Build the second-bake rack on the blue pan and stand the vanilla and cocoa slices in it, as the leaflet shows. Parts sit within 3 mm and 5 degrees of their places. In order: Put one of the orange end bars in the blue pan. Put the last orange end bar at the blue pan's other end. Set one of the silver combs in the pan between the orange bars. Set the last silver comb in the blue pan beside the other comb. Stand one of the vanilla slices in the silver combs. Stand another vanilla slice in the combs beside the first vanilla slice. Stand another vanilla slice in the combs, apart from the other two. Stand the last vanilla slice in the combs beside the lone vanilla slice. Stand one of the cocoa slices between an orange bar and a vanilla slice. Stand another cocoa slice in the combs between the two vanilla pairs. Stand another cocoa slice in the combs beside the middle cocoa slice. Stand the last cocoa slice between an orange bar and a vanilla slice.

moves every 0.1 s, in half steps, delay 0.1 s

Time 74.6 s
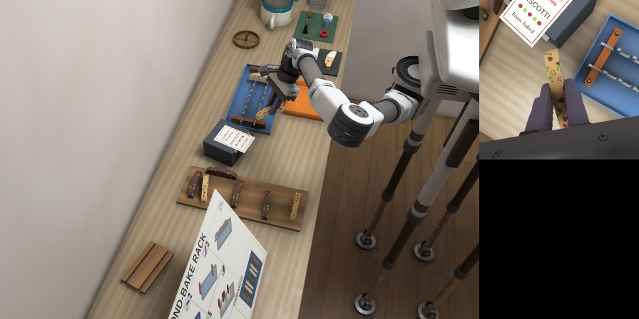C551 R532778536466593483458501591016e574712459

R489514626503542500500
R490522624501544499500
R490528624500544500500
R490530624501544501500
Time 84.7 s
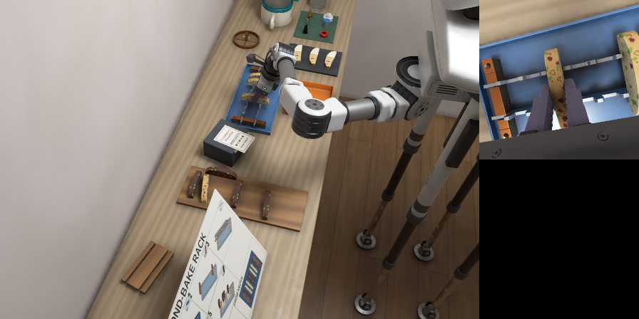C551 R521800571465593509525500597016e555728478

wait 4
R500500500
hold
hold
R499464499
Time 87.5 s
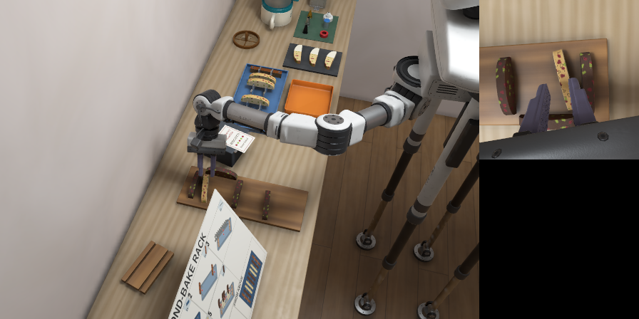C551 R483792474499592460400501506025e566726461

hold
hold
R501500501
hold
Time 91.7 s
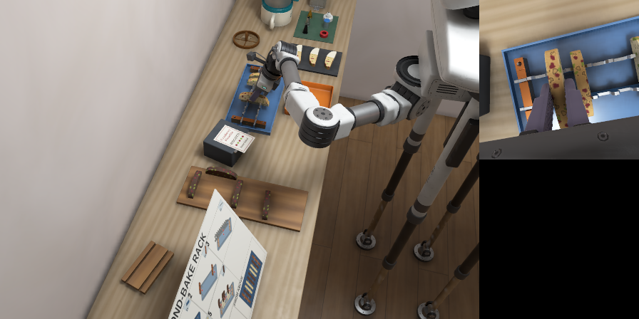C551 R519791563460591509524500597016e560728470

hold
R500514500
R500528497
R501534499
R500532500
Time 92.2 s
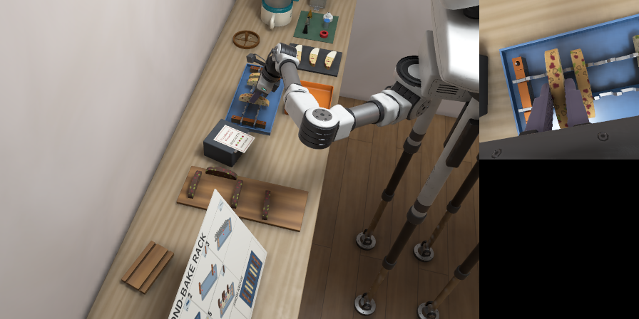C551 R519794563460591510525500597016e559729470

R500530500
R500528500500500500506
R500518500
hold
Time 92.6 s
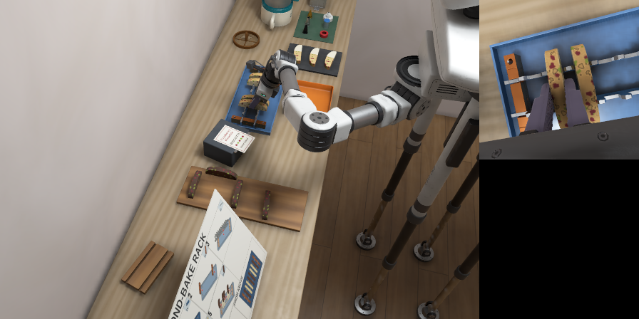C551 R519800563460591509524501597016e559732470

hold
hold
hold
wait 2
R500466500
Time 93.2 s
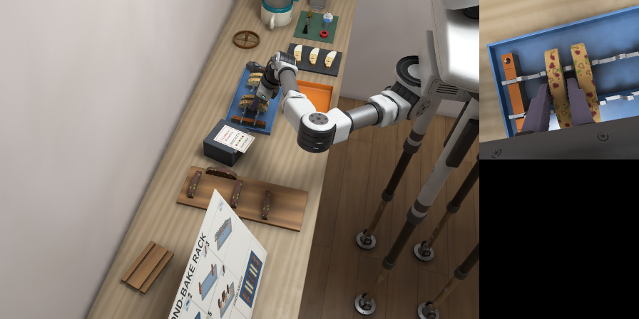C551 R519801563460591510524500597022e559733470

R497432491500500500504
R488420462
R475432429500500497509
R466442408500502494500
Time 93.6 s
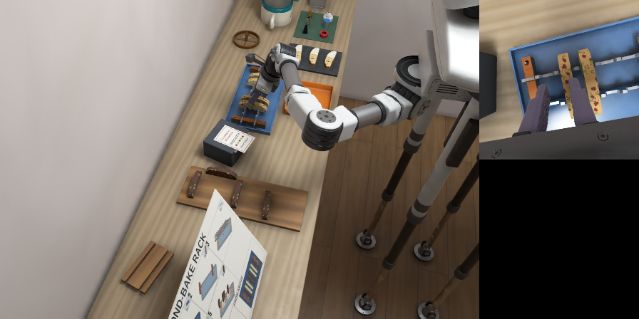C551 R518789558460591509524501597031e561728467

R462448398500502494500
R462462392499500496500
R459474389499500496500
R459488386499500496500
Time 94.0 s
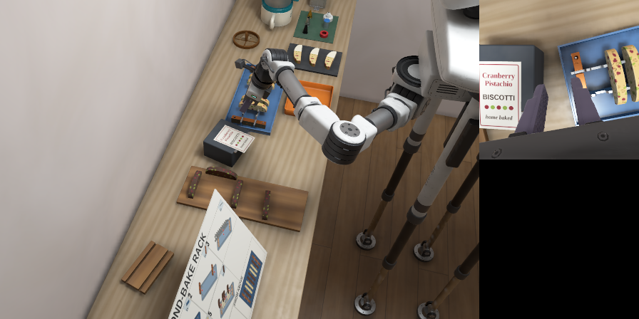C551 R510779537464593510525500597031e573725454

R457494385499500496500
R457500385499500496500
R457502385499500496500
R459508386499500496500
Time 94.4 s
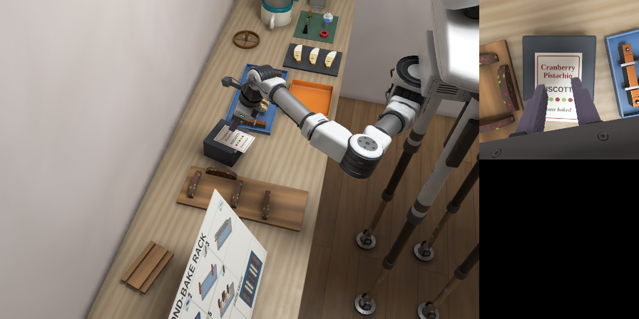C551 R502778514467594509526500597031e584727445

R460516391499500496500
R466544408499500496500
R473572426e510546487
R482586456499500499500e501550493
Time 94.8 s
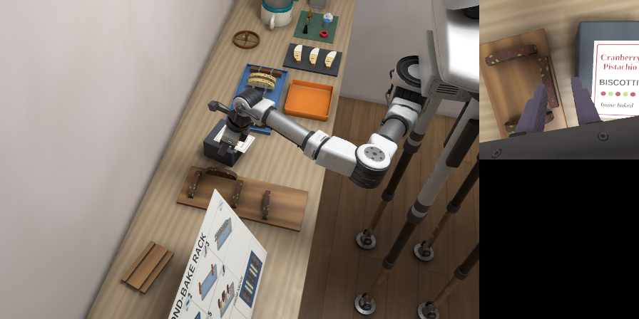C551 R495784493470595509526499597031e589732441

R492578477e503544494
R499548496e499526499
hold
hold
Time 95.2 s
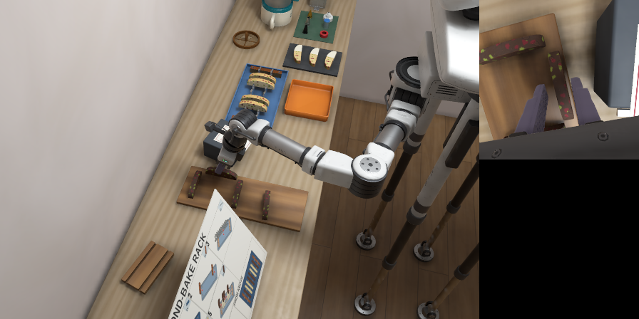C551 R493797489470595508526500597031e589740439

R500500500
hold
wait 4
R501514499
R504528499499498499500
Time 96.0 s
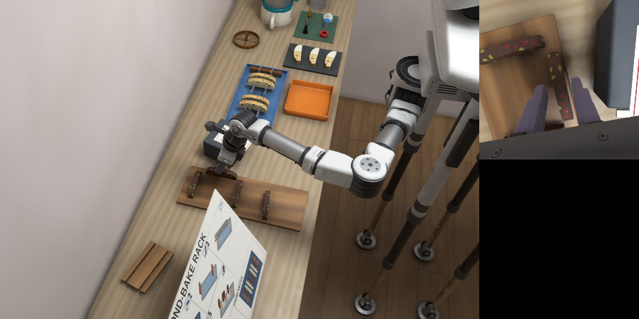C551 R493797489470595508526500597031e589740439

R504536499
R503532500
R500520500
R500508500
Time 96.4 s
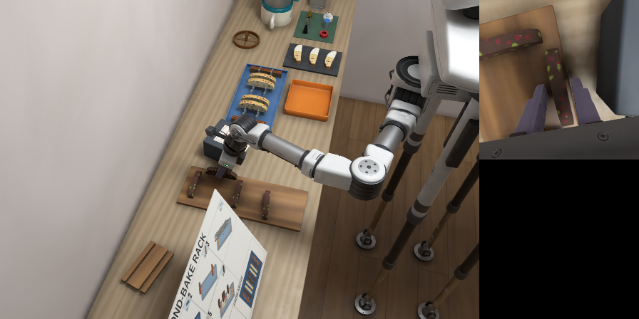C551 R493803489470595507525500597031e589743439

hold
R500500500500500500482
hold
hold
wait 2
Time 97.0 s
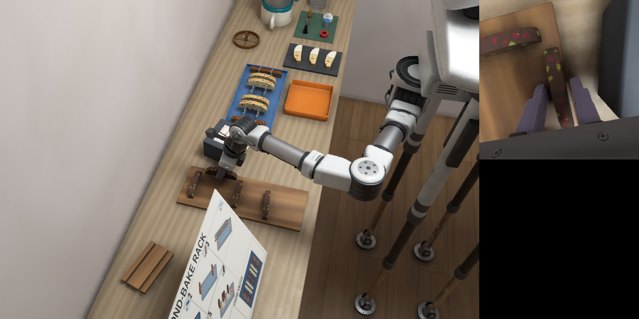C551 R493804489470595507525500597028e589743439

hold
hold
hold
R500458500
R503416506
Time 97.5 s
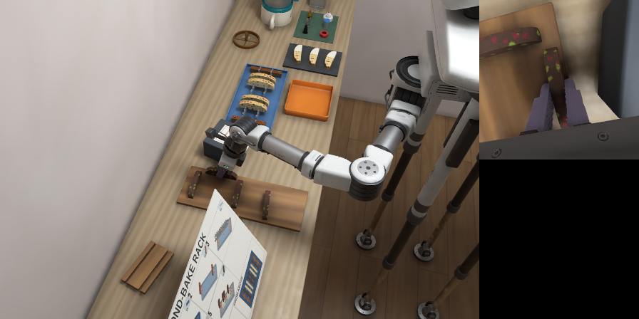C551 R494804489471595507525500597016e589743439

R510392527
R519400554
R525418577
R530438591
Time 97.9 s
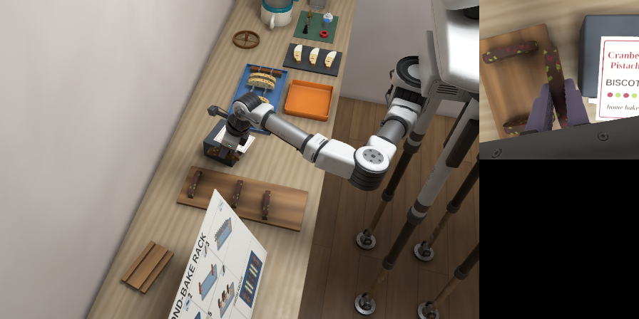C551 R496784496470595507525500597016e589734440

R533464602
R536484614
R537496618
R538500619
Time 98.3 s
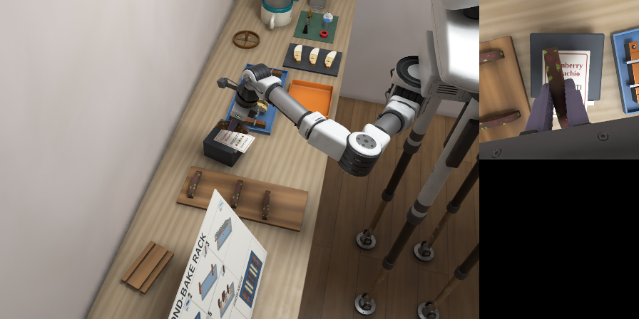C551 R502777517470595507525500597016e583726446

R538500619
R540500621
R540500621e443490564
R538500619
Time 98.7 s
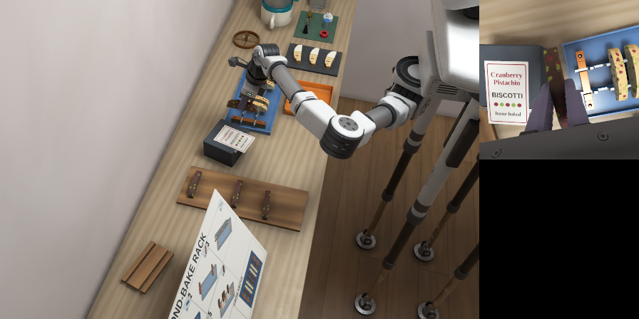C551 R510777542470595507525500597016e572722456

R538500619
R537500621
R537500621
R538500619
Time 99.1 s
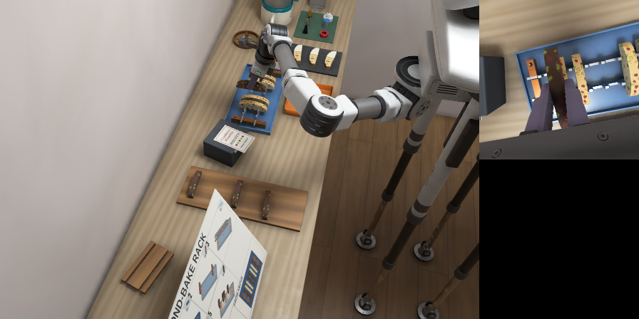C551 R518777566471595508525500597016e560720472

R538500619
R538502619
R536518614
R533538605
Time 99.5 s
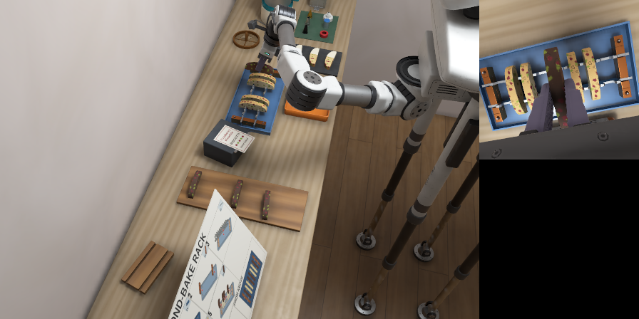C551 R525778590471595507525500597016e552717493

R529560589
R525568571
R514548540
R506520514
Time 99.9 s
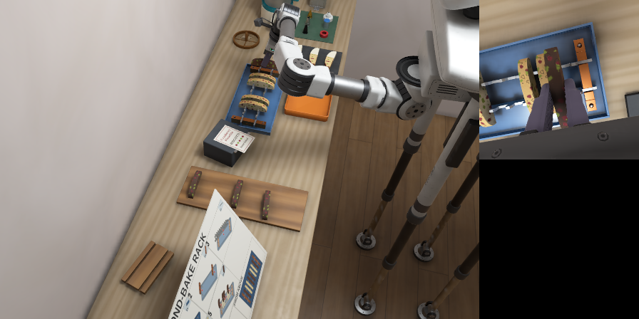C551 R531789607471595507525500597016e547722512

hold
hold
R500500500499500501500
hold
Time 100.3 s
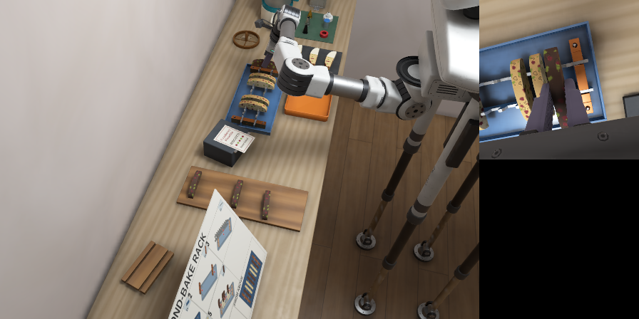C551 R531790608471595508525500597016e547723514

hold
R496514501
R494530503
R497538503
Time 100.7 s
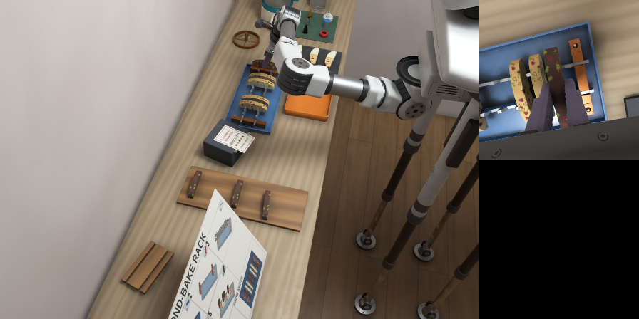C551 R530792608470595507525501597016e547723514

R499534501
R500530500
R500528500500500500510
R500520500500500500506
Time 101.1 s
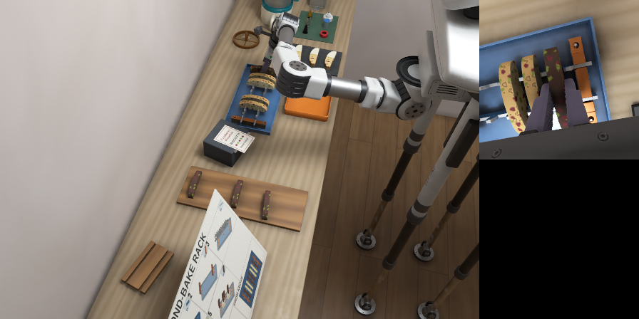C551 R530799609470595507525501597016e546727515

hold
hold
hold
hold
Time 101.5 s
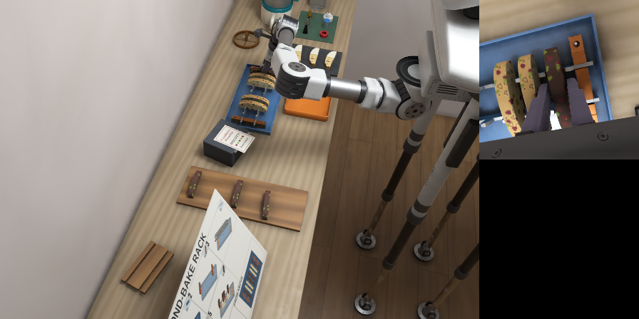C551 R530801609470595507525501597022e546728516

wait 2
R501464499
R499434490500496500500
R491432453501484501500
R484458412500472500503
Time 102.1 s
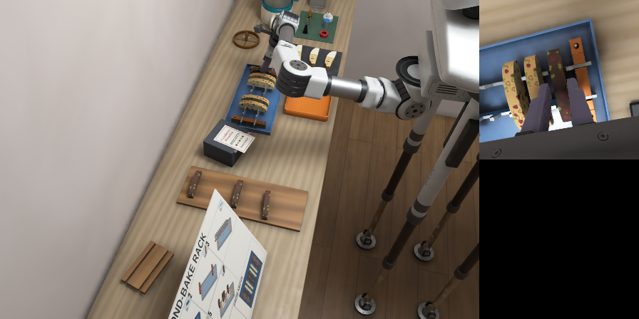C551 R530794608470595507524500597022e546725514

R477476382499462501500e515484410
R476480375499458501505e522480405
R477482374500458503500e529480404
R477482371500458503500
